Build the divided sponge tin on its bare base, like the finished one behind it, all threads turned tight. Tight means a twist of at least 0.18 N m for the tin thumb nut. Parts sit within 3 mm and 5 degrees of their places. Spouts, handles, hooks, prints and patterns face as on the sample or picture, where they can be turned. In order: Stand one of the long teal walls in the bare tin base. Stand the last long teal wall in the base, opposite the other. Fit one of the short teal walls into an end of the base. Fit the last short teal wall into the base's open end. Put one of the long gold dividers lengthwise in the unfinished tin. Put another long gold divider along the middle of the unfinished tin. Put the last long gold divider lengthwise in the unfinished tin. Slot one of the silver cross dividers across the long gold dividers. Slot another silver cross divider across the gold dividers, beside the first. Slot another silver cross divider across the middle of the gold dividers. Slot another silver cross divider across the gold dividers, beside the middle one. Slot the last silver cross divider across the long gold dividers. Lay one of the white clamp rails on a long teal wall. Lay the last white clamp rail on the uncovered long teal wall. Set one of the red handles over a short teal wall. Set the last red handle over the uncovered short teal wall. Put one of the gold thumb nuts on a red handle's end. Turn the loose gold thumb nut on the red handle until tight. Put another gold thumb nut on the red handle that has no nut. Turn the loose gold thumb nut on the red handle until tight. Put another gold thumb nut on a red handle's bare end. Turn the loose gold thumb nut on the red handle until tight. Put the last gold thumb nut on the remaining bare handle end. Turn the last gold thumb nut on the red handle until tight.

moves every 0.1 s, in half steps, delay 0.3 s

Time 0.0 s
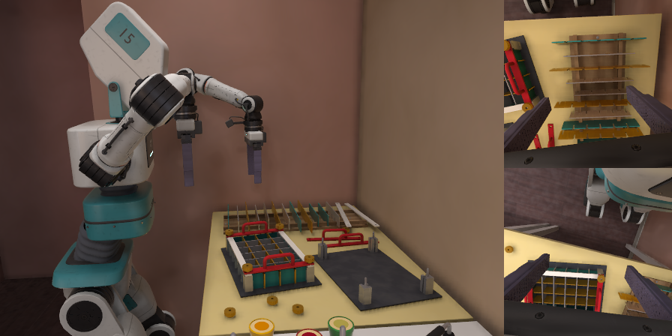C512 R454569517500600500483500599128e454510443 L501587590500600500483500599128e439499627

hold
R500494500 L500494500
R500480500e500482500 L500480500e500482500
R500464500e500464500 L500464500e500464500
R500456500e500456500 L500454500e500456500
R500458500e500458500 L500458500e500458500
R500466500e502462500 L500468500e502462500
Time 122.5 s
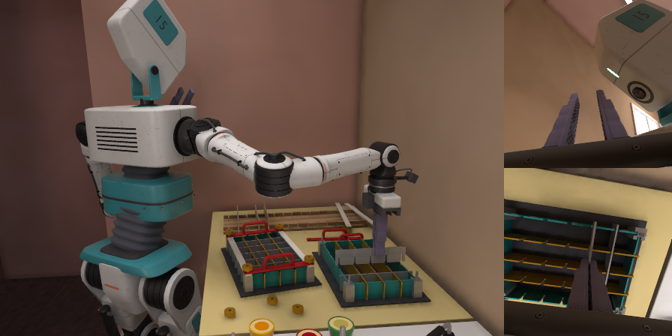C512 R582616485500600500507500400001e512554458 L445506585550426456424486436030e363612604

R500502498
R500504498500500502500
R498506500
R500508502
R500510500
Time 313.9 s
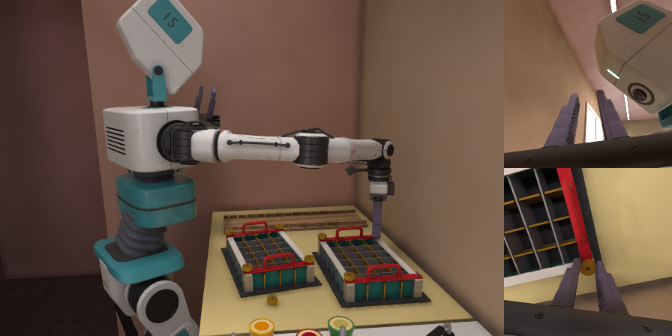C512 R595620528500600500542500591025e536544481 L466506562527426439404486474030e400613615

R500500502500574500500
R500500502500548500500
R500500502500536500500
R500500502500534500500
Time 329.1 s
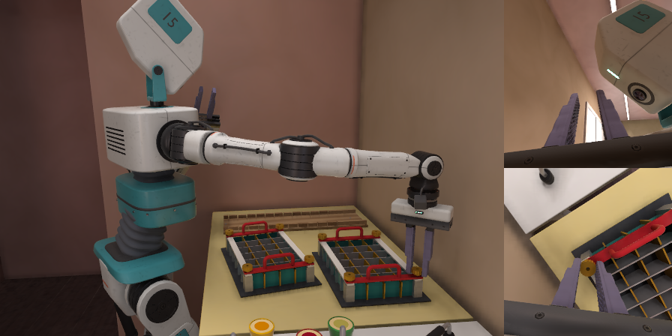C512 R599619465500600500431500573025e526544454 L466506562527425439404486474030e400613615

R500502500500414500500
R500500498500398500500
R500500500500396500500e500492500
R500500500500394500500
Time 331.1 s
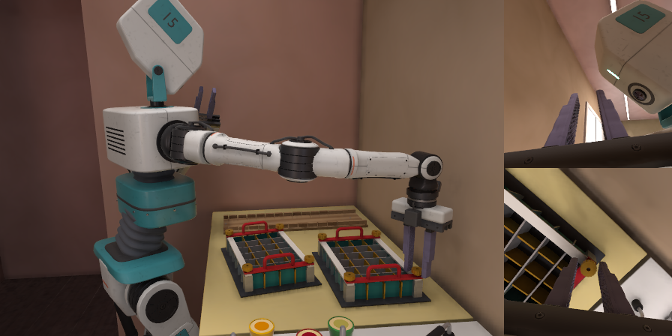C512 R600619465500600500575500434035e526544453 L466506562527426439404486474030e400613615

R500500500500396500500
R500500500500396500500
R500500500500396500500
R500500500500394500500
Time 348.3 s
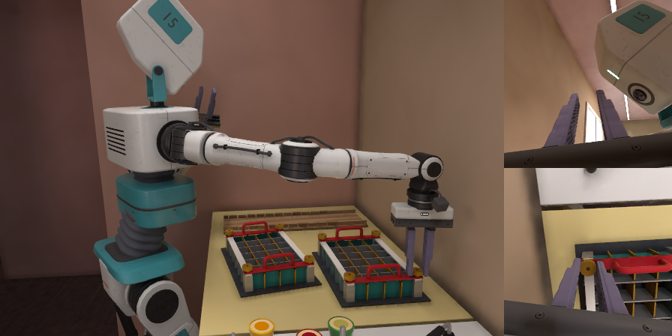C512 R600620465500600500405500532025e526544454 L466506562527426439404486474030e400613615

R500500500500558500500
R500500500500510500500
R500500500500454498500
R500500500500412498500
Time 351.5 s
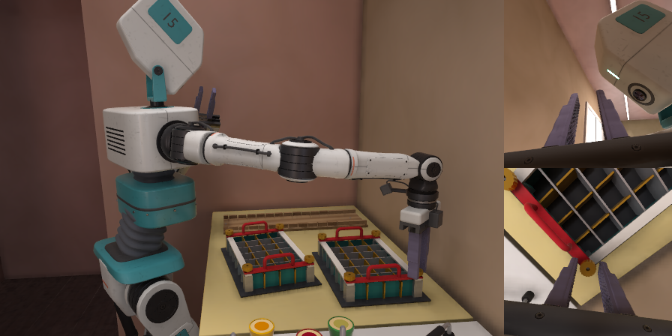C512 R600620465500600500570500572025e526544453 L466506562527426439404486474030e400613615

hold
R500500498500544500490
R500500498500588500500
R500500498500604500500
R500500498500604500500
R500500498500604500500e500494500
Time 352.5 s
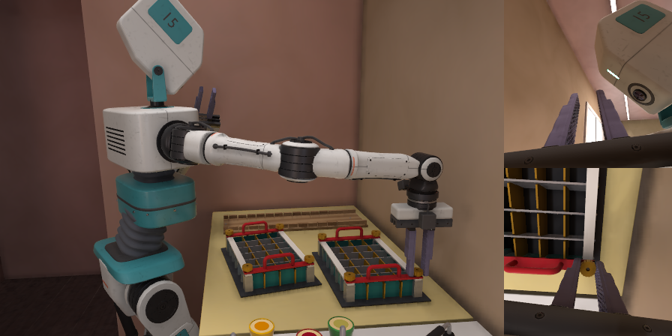C512 R600620465500600500598500479025e526544454 L466506562527425439404486474030e400613615

R498500500500604500500
R498500500500606500500
R498500500500606500500
R498500500500604500500
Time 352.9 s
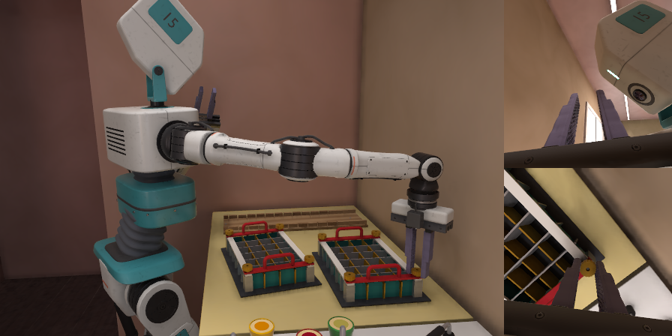C512 R600620465500600500555500416025e526544454 L466506562527426439404486474030e400613615

R498500500500604500500
R498500500500604500500
R498500500500604500500e500490498
R500500500500496500500e502500502
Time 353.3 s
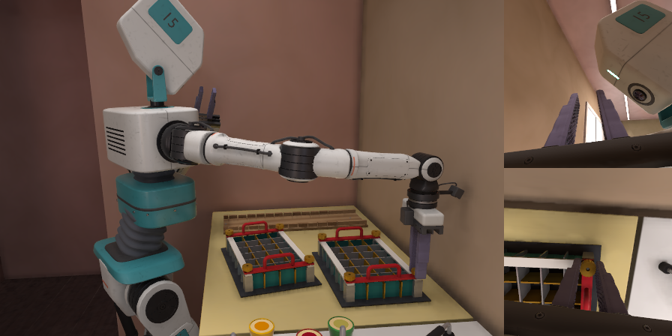C512 R600620465500600500479500402025e526545454 L466506562527426439404486474030e400613615

hold
hold
hold
hold
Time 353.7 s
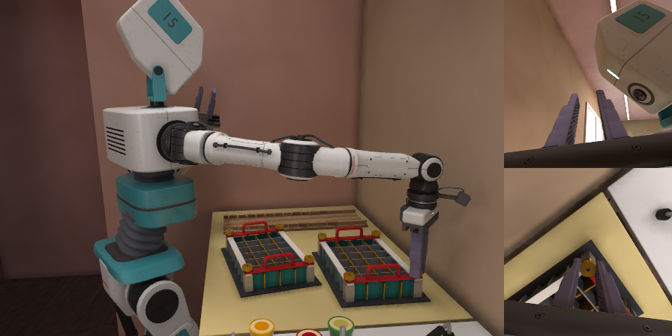C512 R600620465500600500451500413025e526545454 L466506562527426439404486474030e400613615

R500500500500522500500
R500500500500548500500
R500500500500560500500
R500500500500560500500
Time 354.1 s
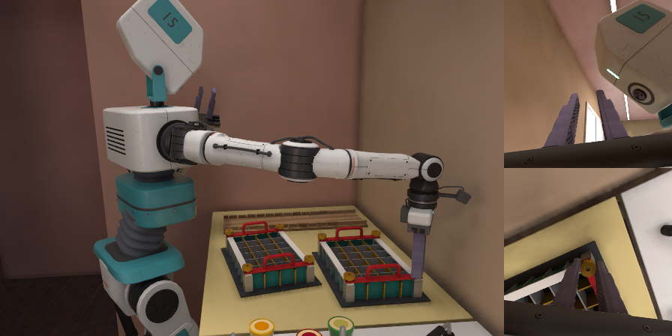C512 R600620465500600500448500415025e526545454 L466506562527425439404486474030e400613615

R500500500500552500500
R502500500500540500500
R502500500500524500500
hold
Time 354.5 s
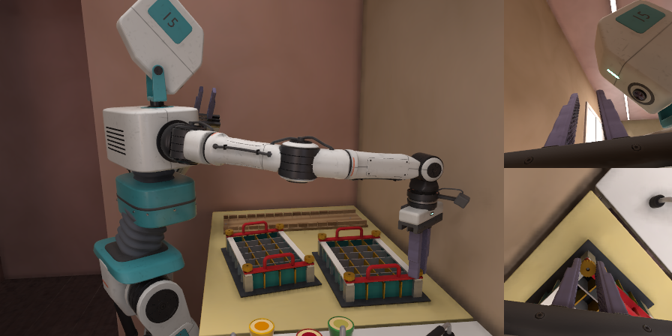C512 R600620465500600500419500441025e526545453 L466506562527426439404486474030e400613615

hold
R500500500500506500515
hold
hold
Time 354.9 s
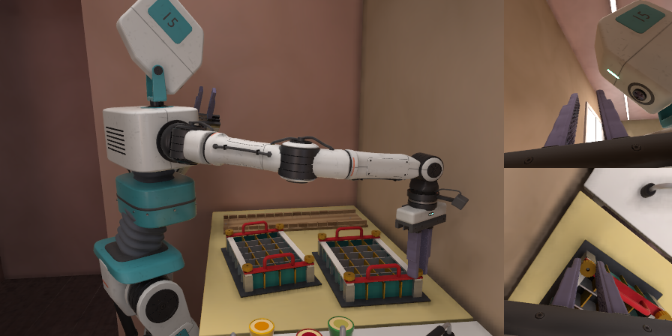C512 R600620465500600500415500448025e526545454 L466506562527426439404486474030e400613615

hold
R500496500
R500480500
R500458500
R500434500
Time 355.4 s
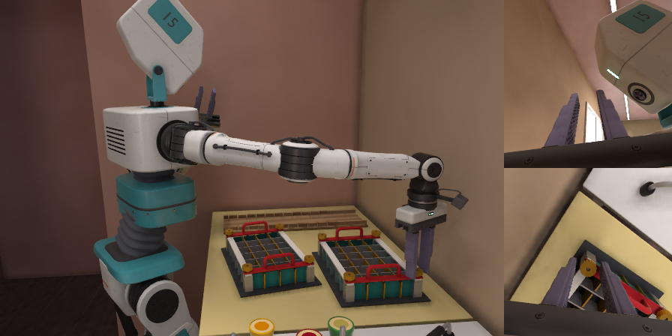C512 R600620465500600500414500449040e526545453 L466506562527425439404486474030e400613615

R498414498
R495402493
R489400485
R481404474
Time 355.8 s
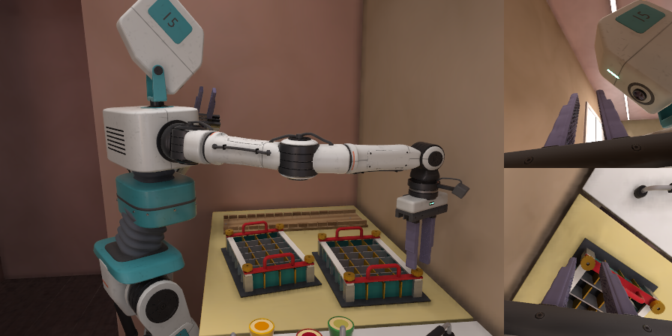C512 R600606465500600500414500450040e526541453 L466506562527425439404486474030e400613615

R471416460
R455450438
R444486421
R442512415
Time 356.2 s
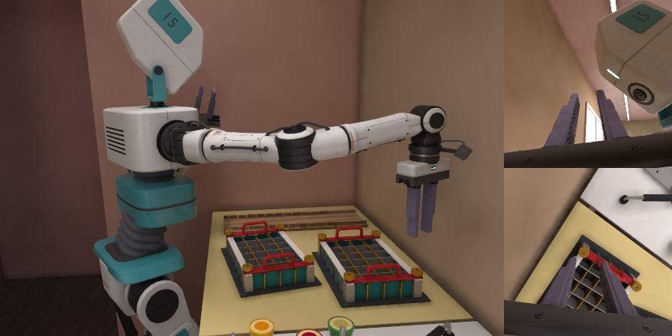C512 R597587460500600500414500449040e523536449 L466506562527425439404486474030e400613615

R443528421
R452546435
R465560450
R479558471
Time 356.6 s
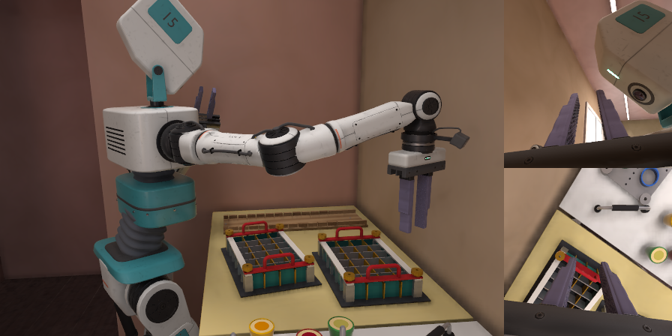C512 R585585444500600500414500450040e511538435 L466506562527426439404486474030e400613615

R492546488
R497524495
R500508500
hold
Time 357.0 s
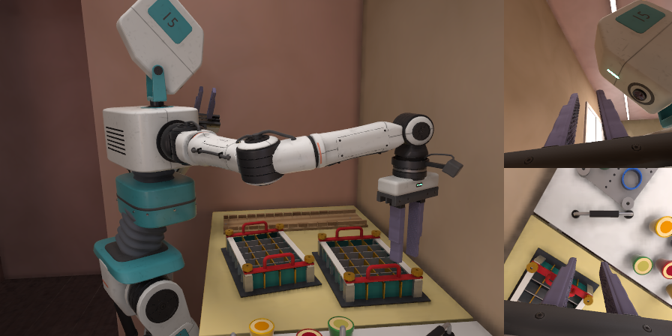C512 R578597435500600500414500449040e504539430 L466506562527426439404486474030e400613615

hold
hold
hold
hold
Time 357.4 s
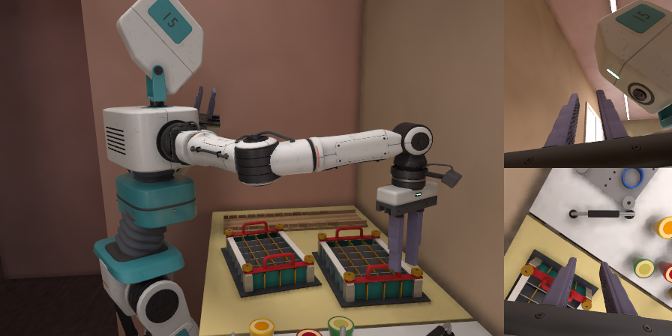C512 R578599434500600500414500449040e504539430 L466506562527426439404486474030e400613615

hold
hold
hold
hold
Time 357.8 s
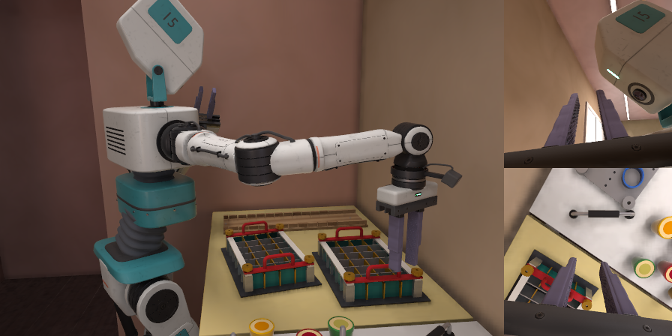C512 R578599434500600500414500450040e504539430 L466506562527426439404486474030e400613615

hold
hold
hold
hold
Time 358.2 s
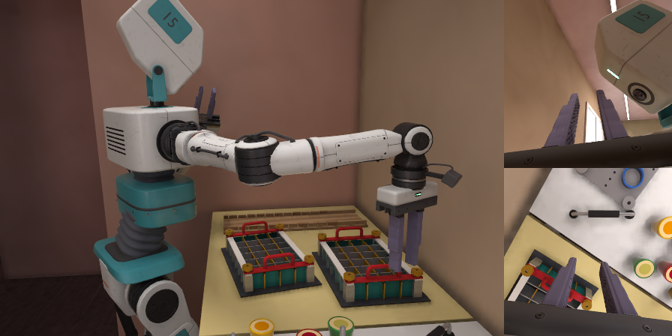C512 R578599434500600500414500450040e504539430 L466506562527425439404486474030e400613615

done
